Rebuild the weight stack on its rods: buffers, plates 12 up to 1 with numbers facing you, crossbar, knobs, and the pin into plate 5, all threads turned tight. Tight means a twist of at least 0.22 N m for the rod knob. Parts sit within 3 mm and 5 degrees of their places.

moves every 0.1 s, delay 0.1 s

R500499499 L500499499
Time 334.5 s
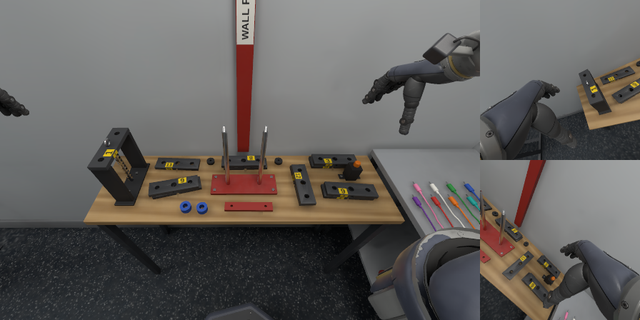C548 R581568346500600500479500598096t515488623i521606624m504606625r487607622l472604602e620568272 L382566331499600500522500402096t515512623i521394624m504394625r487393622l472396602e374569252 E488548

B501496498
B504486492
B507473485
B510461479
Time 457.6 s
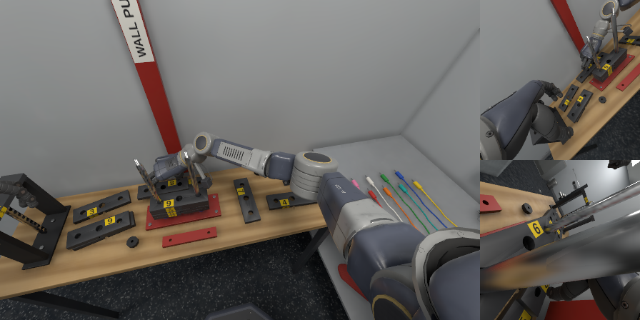C548 R435647357465589527413479456068t515505624i524588625m507588625r490540566l479539559e541593320 L391592293500600500495500400067t515495624i524412626m506412625r491460566l478461560e383553190 E488548

R501514499
R502513500
R501512500
R502510499
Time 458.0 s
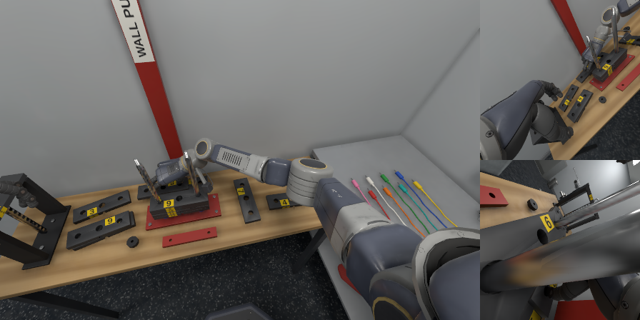C548 R435653357465589527413479456068t515505624i524588625m507588625r490540566l479539559e539595319 L391592293500600500495500400067t515495624i524412626m506412625r491460566l478461560e383553190 E488548

R509507501
R515506503
R519502505t503496500
R523501505t503493500e517501501
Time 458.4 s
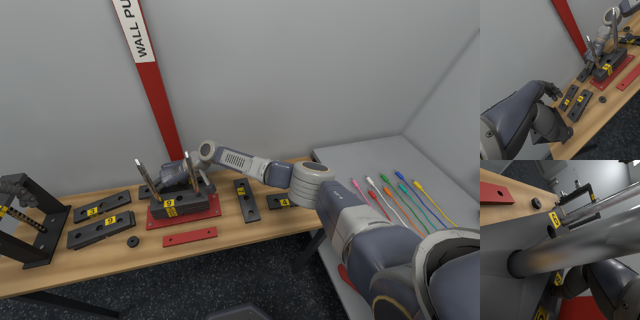C548 R439654358464589528413479456059t513514624i524588625m507588625r490540566l479539559e543598318 L391592293500600500495500400067t515495624i524412626m506412625r491460566l478461560e383553191 E488548

R525501505t504488500e518500501
R525501505t504486500
R524502504t504486500
R523502505t504487499
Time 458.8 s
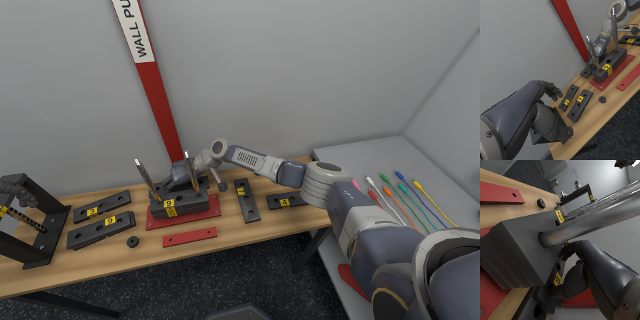C548 R447654360464589528413479456063t514510624i524588625m507588625r490540566l479539559e548598318 L391592293500600500495500400067t515495624i524412626m506412625r491460566l478461560e383553191 E488548

R523502505t505486499
R525502506t505485499
R525502505
R525503505t505486499e515500498
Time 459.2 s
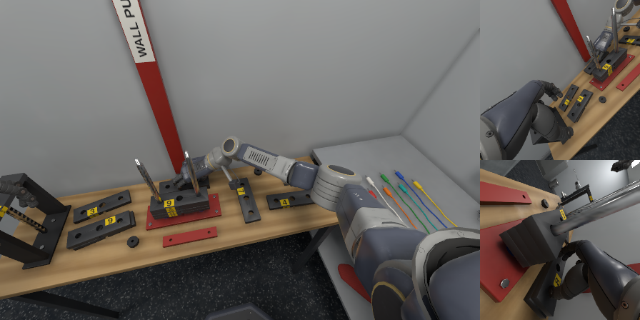C548 R457654362464589528413479455067t514506625i524588625m507588625r490540566l479539559e557599317 L391592293500600500495500400067t515495624i524412626m506412625r491460566l478461560e383553191 E488548

R524503505t505487499
R524503506
R523503505
R519501504t504490498
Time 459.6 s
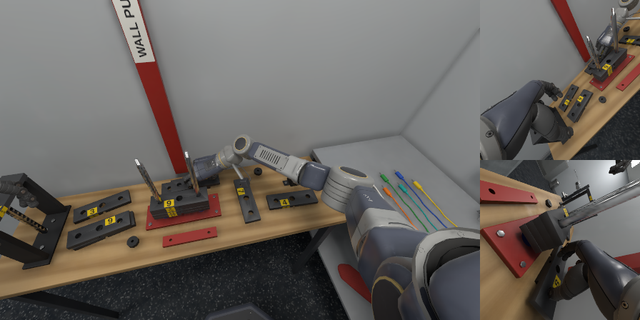C548 R465654364465589528413479455072t516501625i524588625m507588625r490540566l479539559e563600316 L391592293500600500495500400067t515495624i524412626m506412625r491460566l478461560e383553191 E488548

R510498501t503493498
R501494499
R499488499t500496499
R500485499t499500500
